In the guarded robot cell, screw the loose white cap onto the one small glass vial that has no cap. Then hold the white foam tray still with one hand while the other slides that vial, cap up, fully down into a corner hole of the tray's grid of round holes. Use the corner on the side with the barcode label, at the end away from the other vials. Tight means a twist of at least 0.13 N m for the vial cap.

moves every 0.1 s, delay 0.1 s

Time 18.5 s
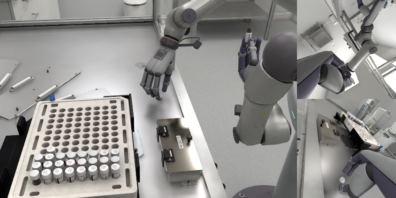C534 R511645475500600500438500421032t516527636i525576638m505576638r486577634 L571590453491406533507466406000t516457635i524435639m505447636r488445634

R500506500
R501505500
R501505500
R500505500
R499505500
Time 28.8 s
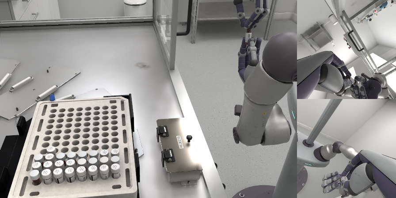C534 R570577458504598478578483440010t517536636i523562638m506562637r488558634 L571590453491406533507466406001t516458636i524436639m505446638r488445634

R500503498
R500504499
R500504499
R500499500 L500500500
hold
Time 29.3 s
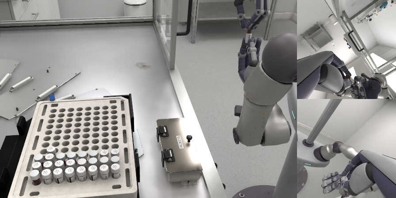C534 R570577457504598478579483440010t517536636i523562638m506562637r488558634 L571590453491406533507466406000t516458636i524436639m505446637r488445634

hold
hold
hold
hold
R499495501
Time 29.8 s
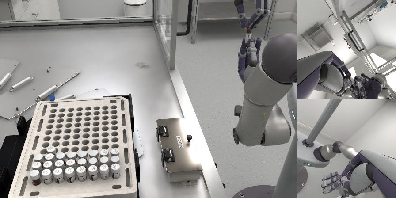C534 R570577457504598478579483440010t517536636i523562638m505562637r488558634 L571590453491406533507466406001t516458636i524436638m506446638r488445634

R499488503499500500500t501517495m500494498
R499485504
R499486504
R500493502
hold
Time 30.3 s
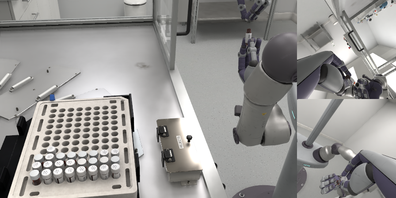C534 R570571459504597477579483440010t517536637i523562638m505562638r488558634 L571590453491406533507466406001t516458636i524436638m506446638r488445634

hold
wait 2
R500502499500500499500
R500504499
R500505499
R501505499499500500500
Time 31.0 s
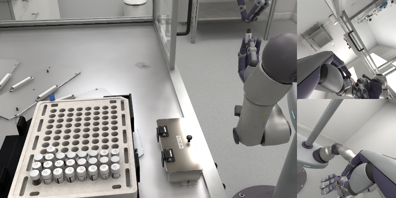C534 R570572459505597478578482440010t517536637i523562638m506562638r488558634 L571590453491406533507466406001t516458636i524436638m506446638r488445634

R501505499
R500504499
R500505499
R500505500
R500504499
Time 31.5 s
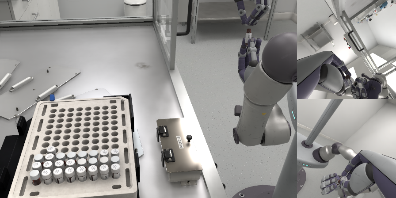C534 R570574458505597477578482441010t517536637i523562638m506562638r488558634 L571590453491406533507466406001t516458636i524436638m506446638r488445634

R500503499m500493496
R500503499
R500504499
R501505499
R501504499
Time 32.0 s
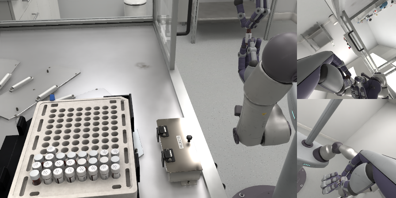C534 R570577457505597477578482441010t517536637i523562638m505562637r488558634 L571590453491406533507466406001t516458636i524436638m506446638r488445634

R500500500
hold
hold
hold
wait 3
R499500500
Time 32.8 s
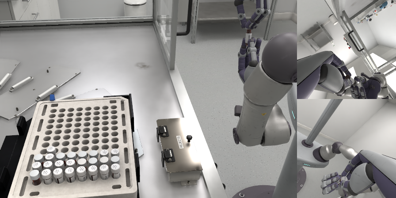C534 R570577457505597477578482441010t517535637i523562638m506562637r488558634 L571590453491406533507466406001t516458636i524436638m505446638r488445634

hold
R499501501
R500501501
R501501500
R502500500
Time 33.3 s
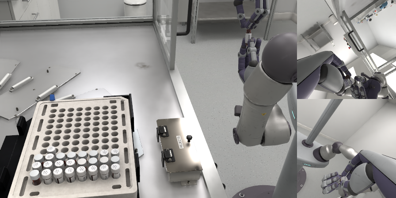C534 R570577458505597477578482441010t517536637i523562638m506562637r488558634 L571590453491406533507466406001t516458636i524436638m506446638r488445634

R501500499
hold
R500500498
hold
R499500499
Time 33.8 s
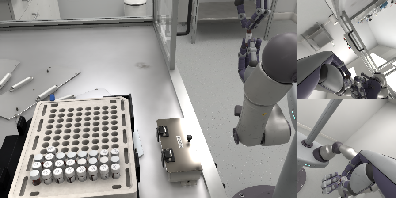C534 R570577457505597477578482441010t517535637i523562638m506562637r488558634 L571590453491406533507466406001t516458636i524436638m506446638r488445634

R498500500
hold
R499501501
R500501502
hold
